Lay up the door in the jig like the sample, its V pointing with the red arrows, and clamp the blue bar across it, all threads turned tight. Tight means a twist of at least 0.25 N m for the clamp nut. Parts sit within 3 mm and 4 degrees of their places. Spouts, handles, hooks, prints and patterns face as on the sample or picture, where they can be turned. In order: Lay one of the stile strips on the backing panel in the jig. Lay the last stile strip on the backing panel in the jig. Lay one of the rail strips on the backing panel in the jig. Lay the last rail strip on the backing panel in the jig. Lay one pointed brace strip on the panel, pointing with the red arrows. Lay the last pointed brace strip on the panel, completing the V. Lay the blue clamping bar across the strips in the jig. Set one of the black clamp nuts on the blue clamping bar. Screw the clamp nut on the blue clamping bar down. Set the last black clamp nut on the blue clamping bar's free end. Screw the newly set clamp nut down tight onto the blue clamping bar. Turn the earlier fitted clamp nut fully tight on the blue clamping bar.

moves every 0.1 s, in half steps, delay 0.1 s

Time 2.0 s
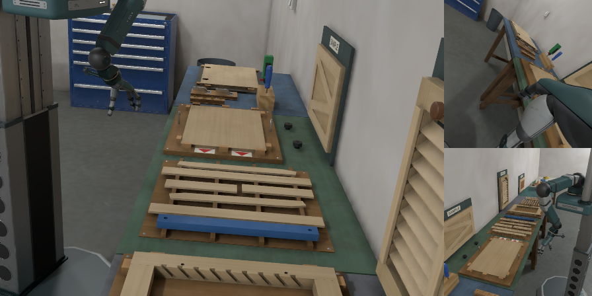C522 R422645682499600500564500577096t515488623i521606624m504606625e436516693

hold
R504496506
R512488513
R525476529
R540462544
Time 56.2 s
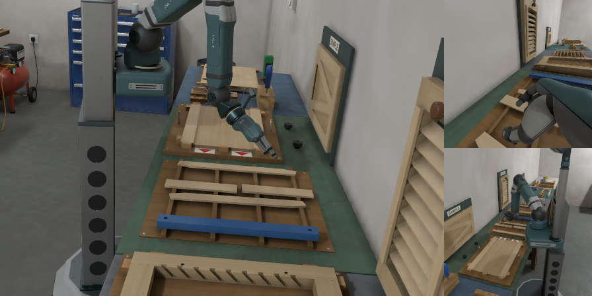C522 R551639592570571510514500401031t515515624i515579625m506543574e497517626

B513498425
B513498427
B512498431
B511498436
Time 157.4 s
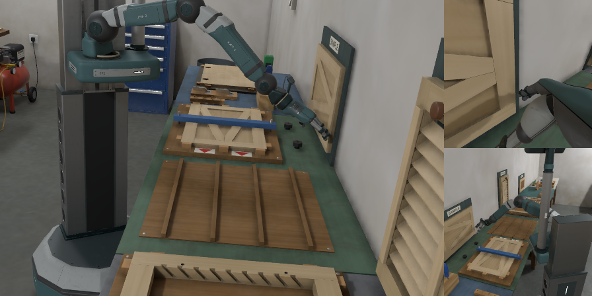C522 R595639652554576536557499418096t515491624i523602625m506604625e480547674

R495498524482482512500t500512500i501489500m500488500
R493498527479476515500t500513500i501488500m500488500
R493498527479476515500t500511500i500488500m500488500
R494496530479474515500t500504500i500495500m500494500
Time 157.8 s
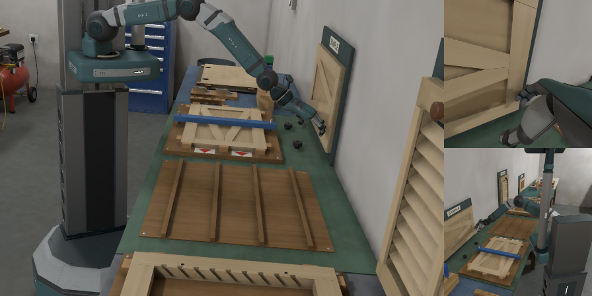C522 R593638657543584533567495426062t515509625i524586626m506587625e480545675

R494496530479474515500t500503500i500496500m500495500
R494498530480474513500t500501500i500499500m500499500
R494498530480474513500t500507499i500496499m500497499
R494498532480472513500t500502500i500498500m500498500
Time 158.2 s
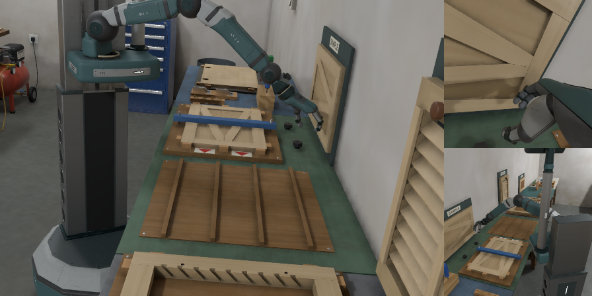C522 R591638663527593525581492442049t515515625i524579625m506580625e480544678

R492498531481472514500t500509499i499494500m500495500
R492498529481472514500t500498500i500501500m500499500
R494498530481472514500i500501500
R494502530482472512500m500501500
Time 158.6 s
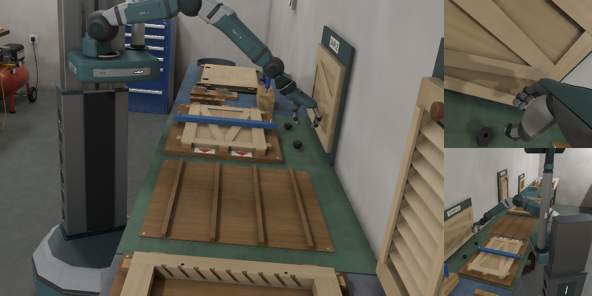C522 R589638669513598515592494462039t515521624i523575625m506576625e480543681

R492510529482472512500
R491534527485474511500
R495554522488480508500
R497554512492488503500
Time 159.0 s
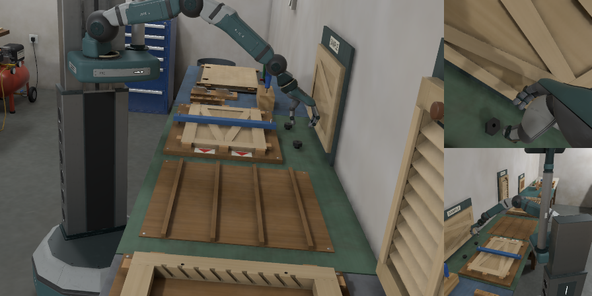C522 R587642674502600503598499482045t515517624i524577625m506577625e482545684

R499538504
R499518502
R499504502500500500500
hold
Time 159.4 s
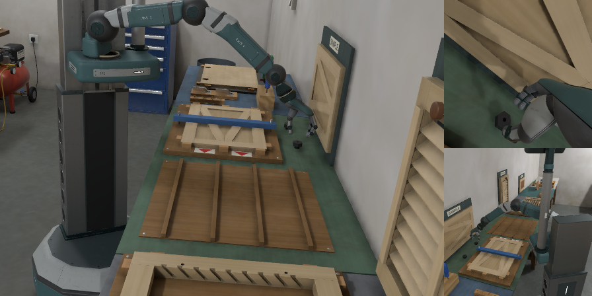C522 R587650676500600500599500488045t515517624i524577625m506577625e484551685

R500500500
hold
R500502500
R498510499
R498522499
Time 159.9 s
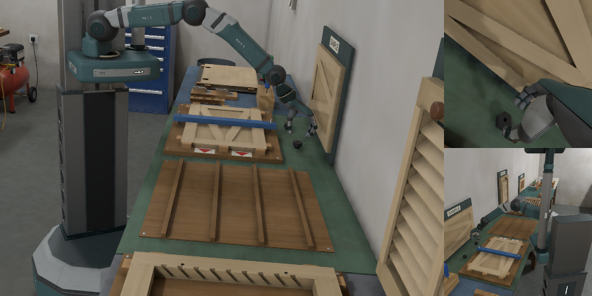C522 R587651676500600500599500488045t515517624i524577625m506577625e484551685

R500532500
R500536500
R500532500
R500522500
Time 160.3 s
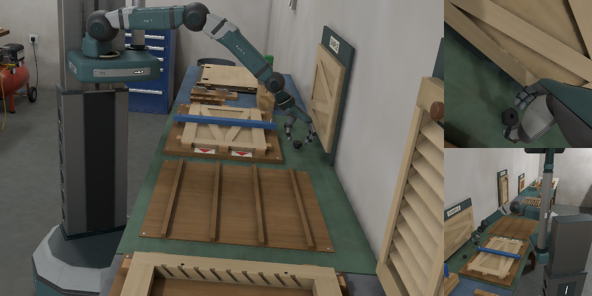C522 R587658676500600500599500488045t515517624i524577625m506577625e485556684

R500512500
hold
hold
Rt500506500i500494500m500495500
Rt500512500i500488500m500489500
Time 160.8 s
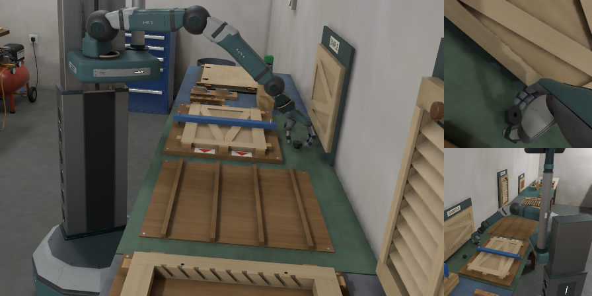C522 R587660676500600500599500488045t515517624i524577625m506577625e485558684

Rt500512500i500488500m500489500
Rt500502500i500499500m500499500
Rt501505499i499500499m500501499
Rt501510497i499498498m500499498
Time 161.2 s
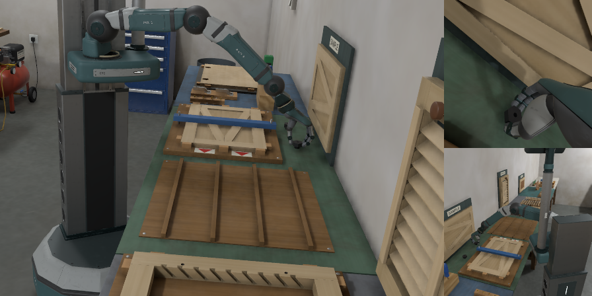C522 R587660676500600500599500488031t515522625i524569626m506569626e485558684

Rt501509498
Rt501509498i500494499m500495499
hold
hold
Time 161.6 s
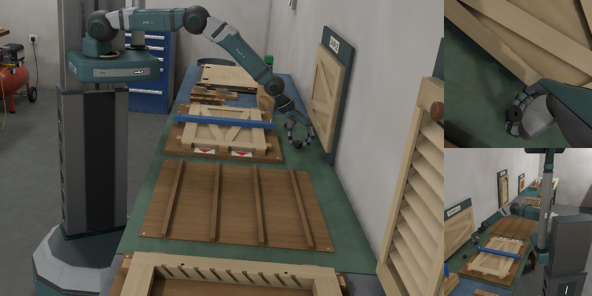C522 R587660676500600500599500488031t515525624i524571625m507571624e485558684

R500486500i499494499
R500470500
R498446499
R498426499
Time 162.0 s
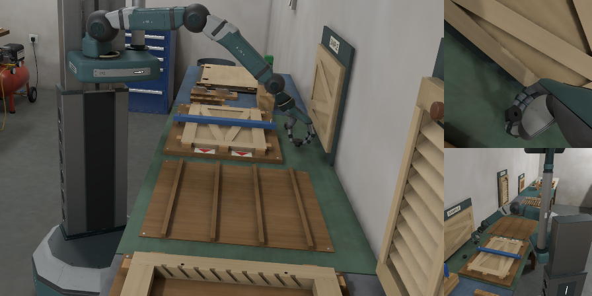C522 R587657676500600500599500488030t516525624i524570625m507570625e485556685

R500416500
R500418500
R500438500
R498460499
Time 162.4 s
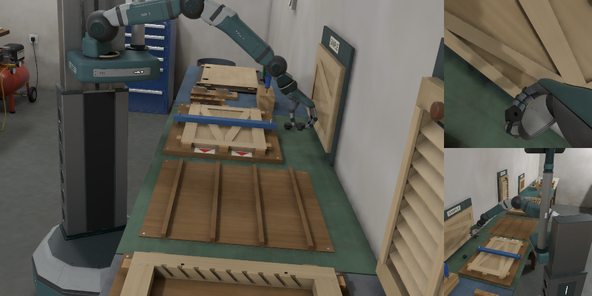C522 R587640676500600500599500488030t516525624i524570625m507570625e481544685

R500482500
R500494500
R500500500
hold
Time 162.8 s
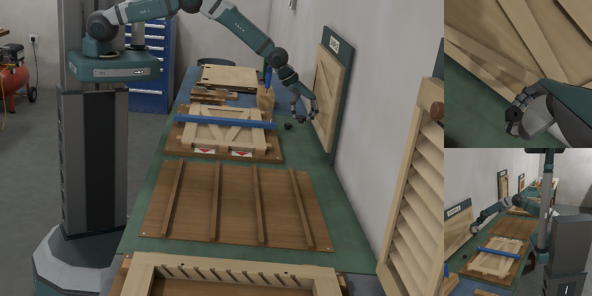C522 R587635676500600500599500488030t516525624i524570625m507570625e480541685

R499500502
R492500510
R480498522500498500500
R461498543500494500500
R445498562500492500500
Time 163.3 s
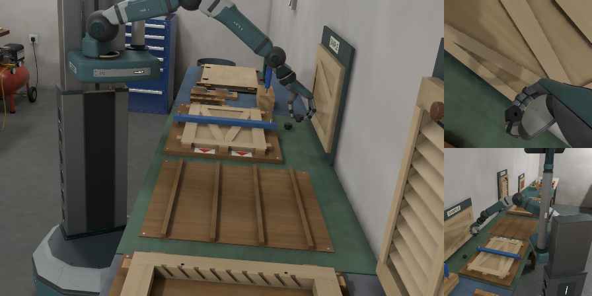C522 R584635679500600500599500489030t516525624i524570625m507570625e479539686

R434498573500490500500
R433500576499488502500
R434506573501488503500
R443512566502490501500
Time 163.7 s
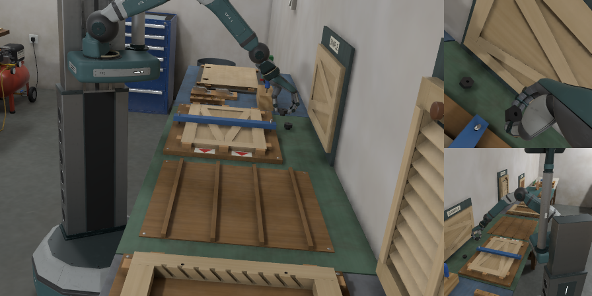C522 R570635695500600500600500497030t516525624i524570625m507570625e474527692

R465520544500494500500
R485524520
R497516507
R499506502499500502500
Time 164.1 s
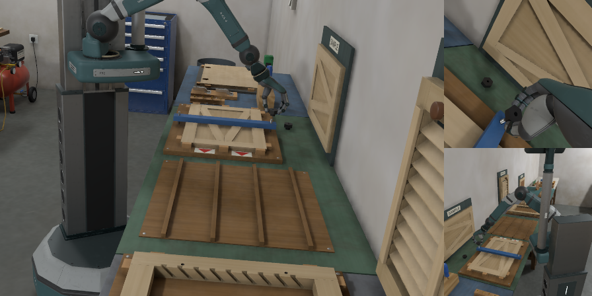C522 R563639702500600501600500501030t516525624i524570625m507570625e472524696

hold
R498500499500500500500
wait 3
R500502500
R501506498
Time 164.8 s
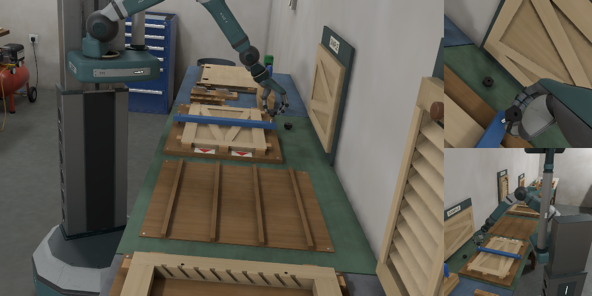C522 R563639702500600501600500502030t516525624i524570625m507570625e472524696

R501510498
R501510498
R500510500
R500510500t499509498
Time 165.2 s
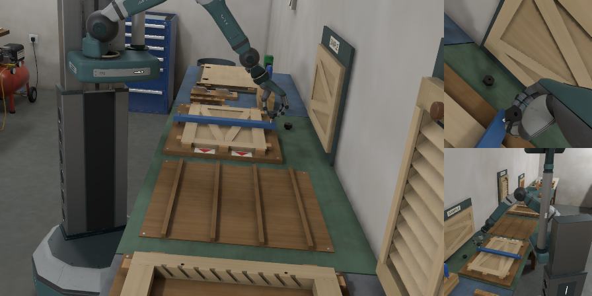C522 R563641702500600500600500501030t516525624i524570625m507570625e473526696

R500510500
R500510500
R500510500
R500508500
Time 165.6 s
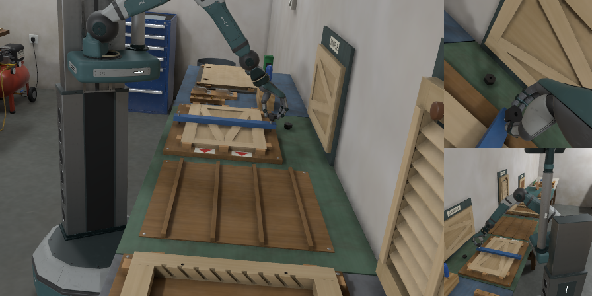C522 R563644702500600500600500501030t515524624i524570625m507570625e474527696

R500506500
R501504498
R501502498
hold
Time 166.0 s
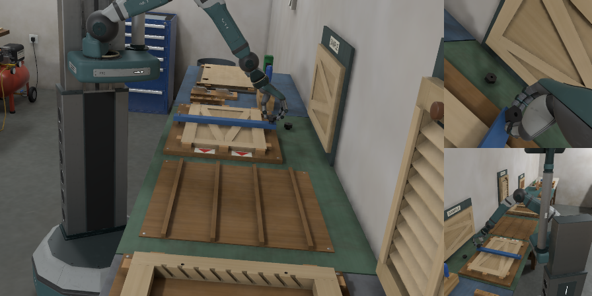C522 R563645702500600500600500502030t515524624i524569625m507570625e475528696

Rt501510498i499496499
hold
Rt501508499i500497500m500497500
Rt500503500i500499500m500499500
Rt500499500i500501500m500501500
Rt500497500i500503500m500503500
Rt500495500i500505500m500505500
Rt500492500i500508500m500508500
Rt500494500
hold
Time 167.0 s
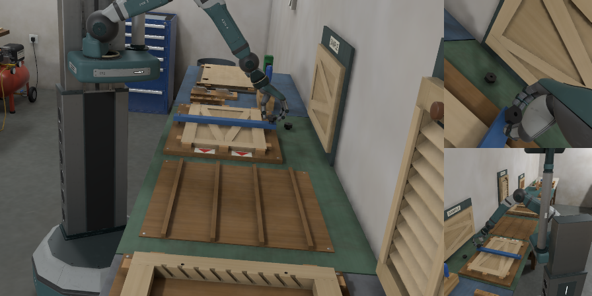C522 R563646702500600500600500501041t515518624i524575625m507575625e475528696

hold
hold
R497500501500498500500
R488498513500496500500
R481494520500496500500
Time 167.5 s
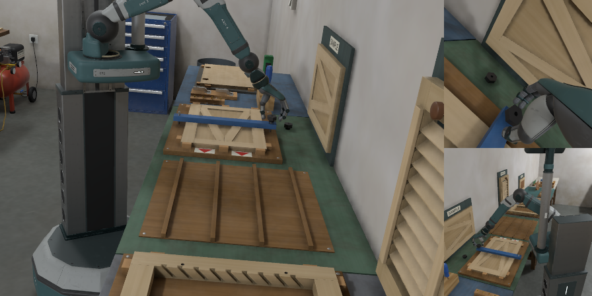C522 R563646702500600500600500502049t515515624i524579625m507579625e475528696

R485494500500500500500
R493498475500504500500
R493500465500506500500
R486500464500506500500m499498500
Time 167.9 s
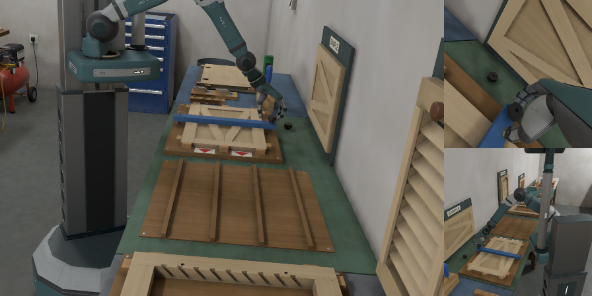C522 R561645701500600500600500502050t515515624i525581625m507580625e473526696

R478502469500506500500
R468502477i498494500
R461500491i498491500
R458500507i499489500
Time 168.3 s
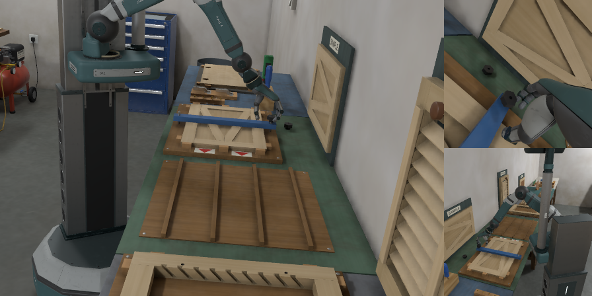C522 R556645695501600500600499498053t515514624i523586625m506579625e472524693

R465502523499496502500i501488499
R474502537499492502500i501491499
R488502547499492502500i502497500
R497500546500492500500i502501501
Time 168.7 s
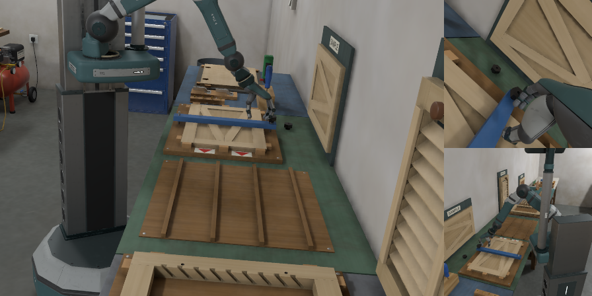C522 R550645700500600500600500501046t515514624i522573624m505578625e470521695

R500504548500490500500i501505501
R510506549499490502500m502505501
R525506540i500505500m502508502
R540506525499496502500m502509502
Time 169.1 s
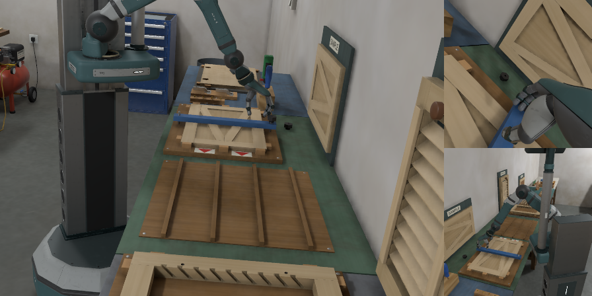C522 R550644708501600500600499507046t515515624i524577626m506574624e469521699

R547504506m501509502
R544500492500502500500m500502500
R528498479502506501500m499498500
R512498470500506500500m499497499
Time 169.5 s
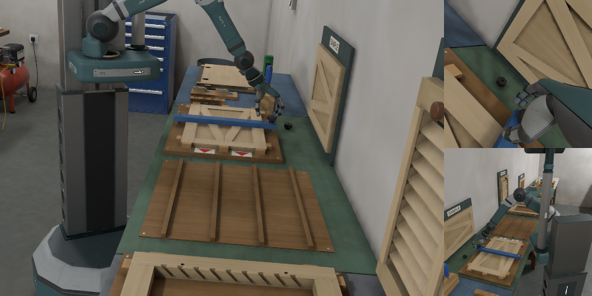C522 R560645709500600500600500506051t515515624i524579625m507582626e473526699

R503500465500506500500
R498500462500506500500m500498499
R493500463500506500500m500497500
R487500462500506500500i500499500
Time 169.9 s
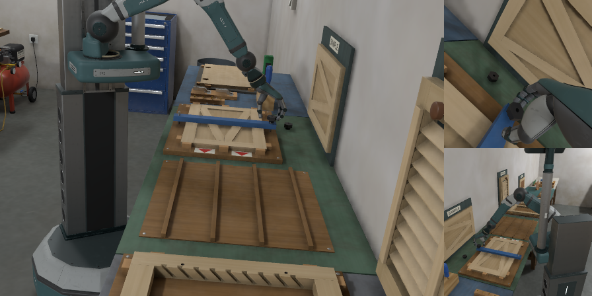C522 R560645701500600500600500502051t515514624i524581625m507580625e473526696

R477500467500506500500i499496500
R468500477500504500500i499494500m499500500
R461502491i499491500m500501500
R458502507i500490499
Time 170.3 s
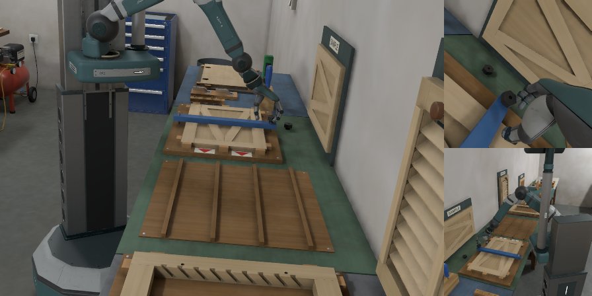C522 R556645695500600500600500498052t515514624i523585626m506578625e472524693

R464500524500496500500i501489499
R474500539500492500500i501492499
R488502547499490502500i502498500
R498502547499490502500i502502501
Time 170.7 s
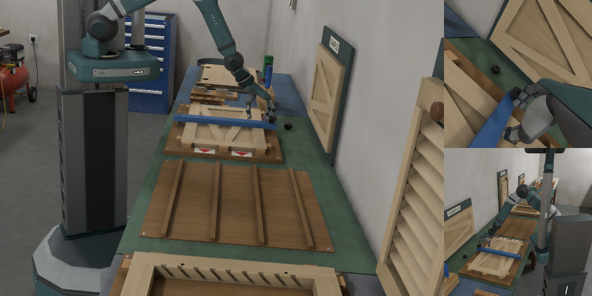C522 R549645700501600500600499500046t515514624i523573624m506578625e470521695

R502504548499490502500i501504501
R508506551499490502500i500505500
R525506540i500504500m502509502
R540504525m501509502
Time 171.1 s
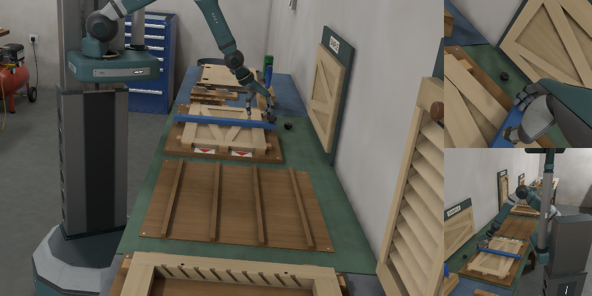C522 R550645708500600500600500507046t515515624i524577625m506574624e470521699

R547502506m501509502
R542500493500502500500m500501500
R527500481500504500500m499498499
R515500469501506498500m499497499
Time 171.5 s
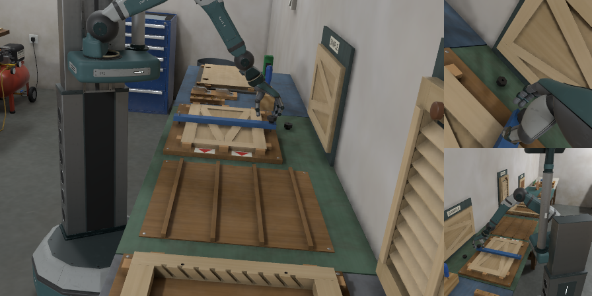C522 R559645709500600500600500506050t515515624i524579625m507582626e473526699

R504500463501506498500
R498500462500506500500m500498500
R493500463500506500500
R487500462500506500500i499499500m500497500
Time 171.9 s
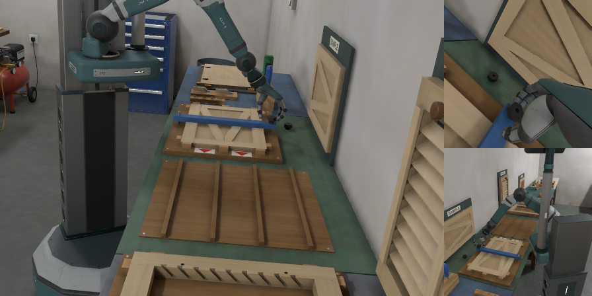C522 R561645701500600500600500502051t515514624i525580625m507580625e474527696

R476500469500506500500m500499500
R468500478i498494500
R460500492i499492500
R458500507i500490500
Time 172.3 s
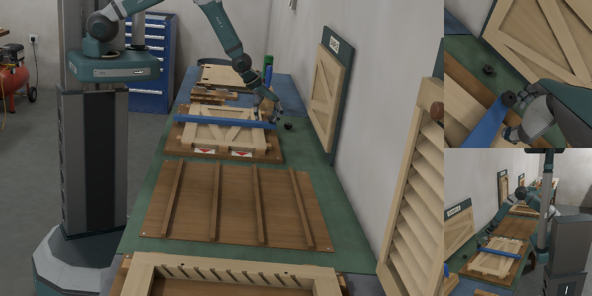C522 R556645695501600500600499498052t515514624i523585625m507578625e472524693

R465500523499496502500i501489500
R476500538499492502500
R488502547500490500500
R497502546500490500500i502502500
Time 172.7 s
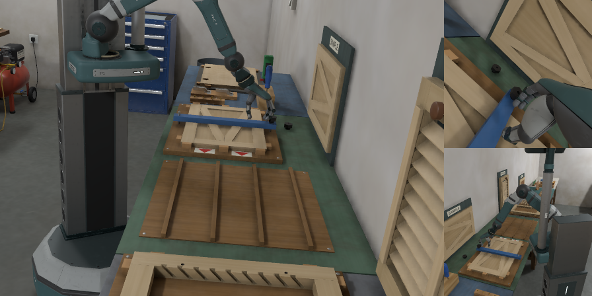C522 R549645700500600500600500500045t515514624i523572625m506577625e470521695

R501502550500490500500i501504500m502504501
R511504552499490502500i501505500m502507501
R527504541i500504500m502510502
R540504525m501510502
